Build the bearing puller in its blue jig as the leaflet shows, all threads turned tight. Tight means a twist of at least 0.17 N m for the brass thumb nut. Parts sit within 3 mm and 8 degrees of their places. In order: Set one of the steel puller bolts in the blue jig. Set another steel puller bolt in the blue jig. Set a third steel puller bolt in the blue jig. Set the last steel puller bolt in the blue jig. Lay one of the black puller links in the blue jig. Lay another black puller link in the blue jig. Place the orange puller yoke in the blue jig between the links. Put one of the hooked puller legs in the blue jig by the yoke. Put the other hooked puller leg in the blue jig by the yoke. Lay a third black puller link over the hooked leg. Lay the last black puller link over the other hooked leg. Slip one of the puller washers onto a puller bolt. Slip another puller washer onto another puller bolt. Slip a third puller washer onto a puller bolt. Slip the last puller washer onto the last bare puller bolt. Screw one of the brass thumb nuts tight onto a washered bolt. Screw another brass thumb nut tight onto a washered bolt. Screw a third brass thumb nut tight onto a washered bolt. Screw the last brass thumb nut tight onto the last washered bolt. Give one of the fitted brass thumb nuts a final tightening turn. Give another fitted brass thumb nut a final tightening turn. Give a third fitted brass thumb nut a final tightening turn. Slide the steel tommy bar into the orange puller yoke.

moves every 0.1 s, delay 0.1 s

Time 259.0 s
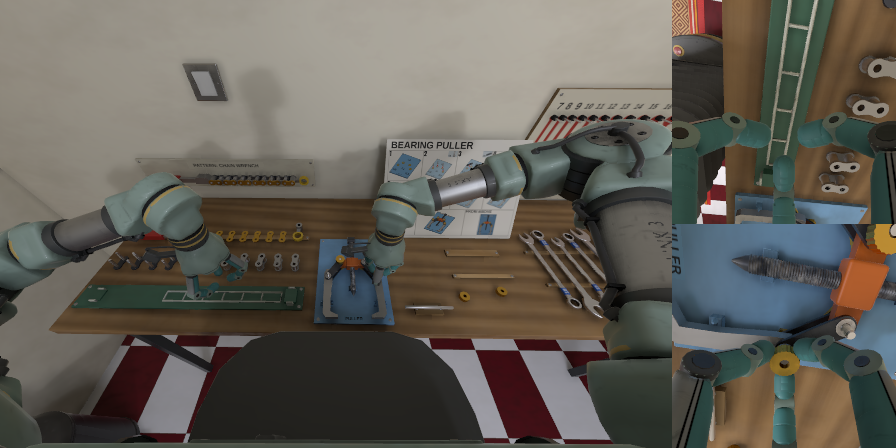C546 R530629327500600500543500590020t500483646i516508646m485509646e593540313 L436617314500600500438500578024t500520633i517490633m483490633e374569280 E500546

R501500498500576500500t500510496i487496494m511491494
R501500498500576500500
R501500498500577500500
R501500498500577500500
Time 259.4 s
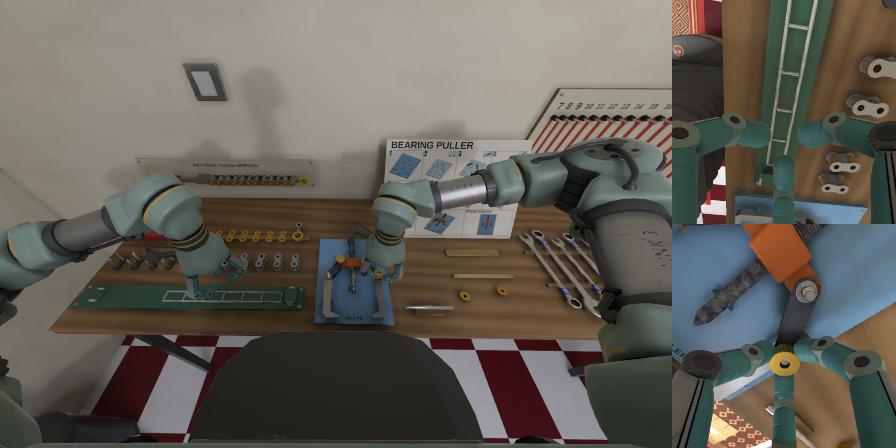C546 R530629327500600500595500530019t500483646i516509646m485509647e595546312 L436617314500600500438500578024t500520633i517490633m483490633e374569280 E500546

R501500498500577500500
R501500498500576500500
R501501498500576500500
R501500498500576500500
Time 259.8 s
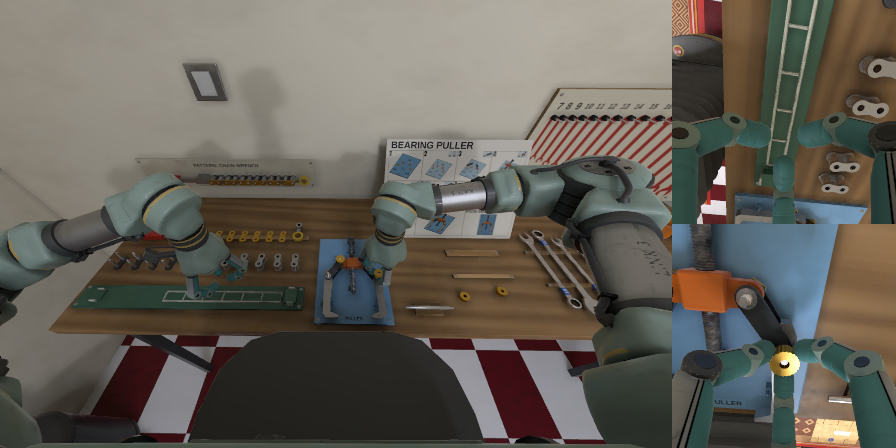C546 R530629327500600500587500450019t500483646i516509646m485509647e597552312 L436617314500600500438500578024t500520633i517490633m483490633e374569280 E500546

R501500498500577499500
R501500498500577499500
R501500498500577499500
R501500498500577500500
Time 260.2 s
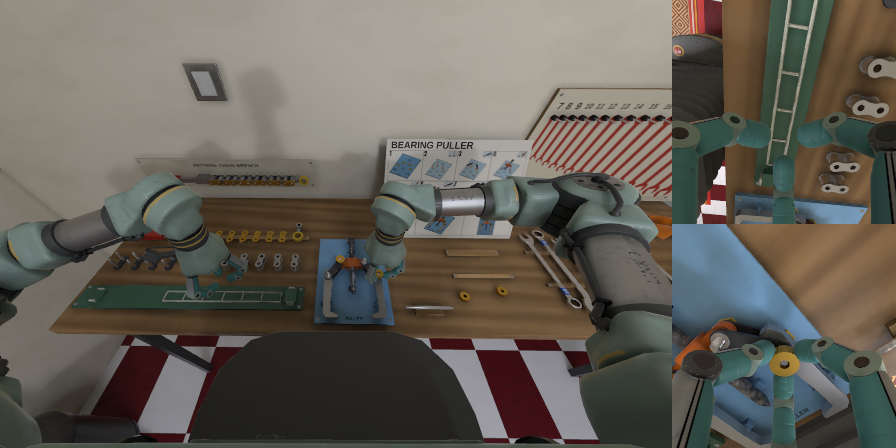C546 R530629327500600500522500403019t500483646i515509646m484509647e598558311 L436617314500600500438500578024t500520633i517490633m483490633e374569280 E500546

R501500498501576500500
R500500498501576500500
R500500498500576500500
R500500498500577500500
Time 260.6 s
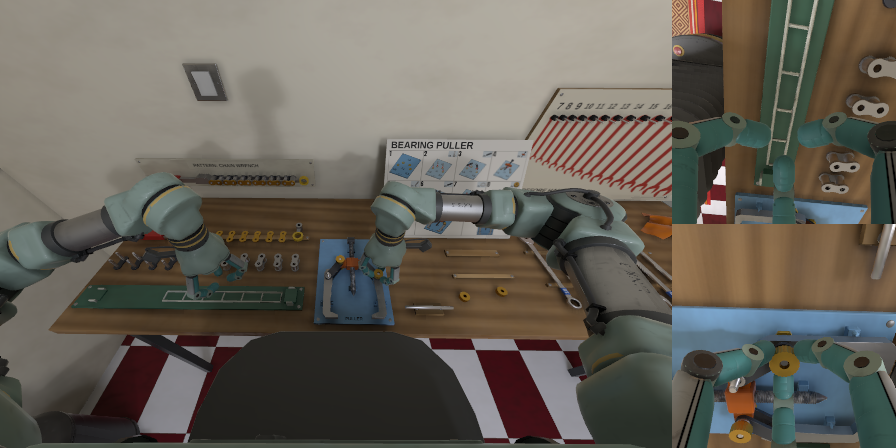C546 R530629327500600500444500417019t500483646i515509646m484509647e599566310 L436617314500600500438500578024t500520633i517490633m483490633e374569280 E500546

R500500498500577500500
R500500498500577500500
R500500498500576500500
R501500499500576500500
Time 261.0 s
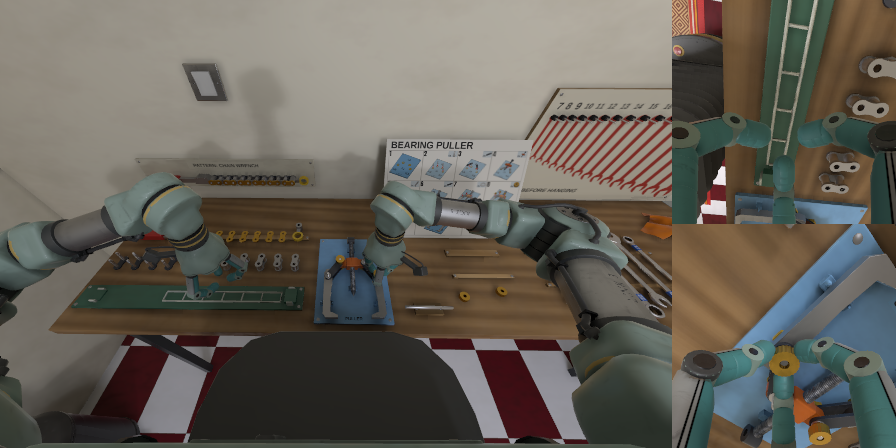C546 R530629327500600500401500486019t500483646i515509646m484509647e598573309 L436617314500600500438500578024t500520633i517490633m483490633e374569280 E500546

R501500499500573500500
R501500499500554500500
Ri489495495m513492493
R501500498500513500500
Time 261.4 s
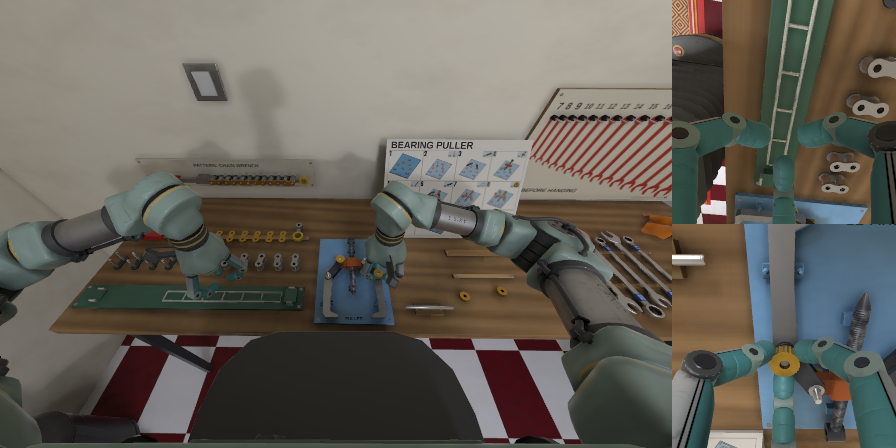C546 R530629327500600500416500554019t500483646i515509646m484509647e597580307 L436617314500600500438500578024t500520633i517490633m483490633e374569280 E500546

hold
hold
hold
R500500498500499500500t500507497i491496496m509493495
R500500498500494500500t500502499i497499499m503498499
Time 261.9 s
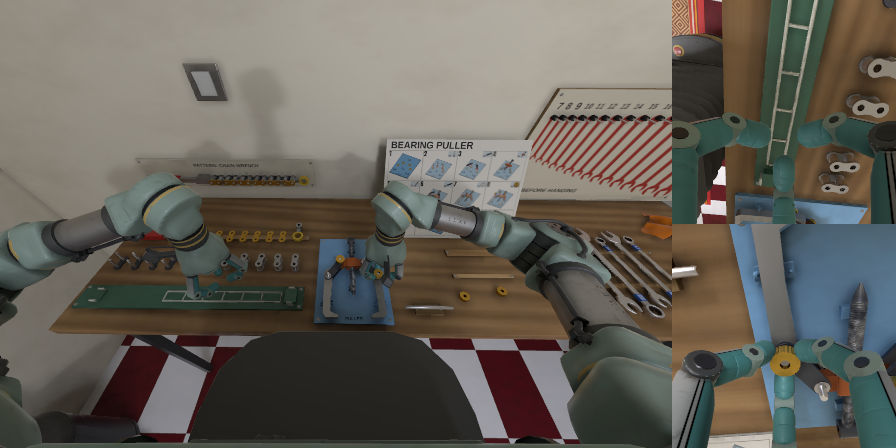C546 R530629327500600500420500559019t500483646i516509646m485509647e597581307 L436617314500600500438500578024t500520633i517490633m483490633e374569280 E500546

R500500498500475500500t500499500i501500500m499500500
R500500499500453500500t500498500i502501500m498501500e499490504
R501500499500436500500t500497500i503501500m498502500
R501500499500427500500t500496500i504502500m497502500
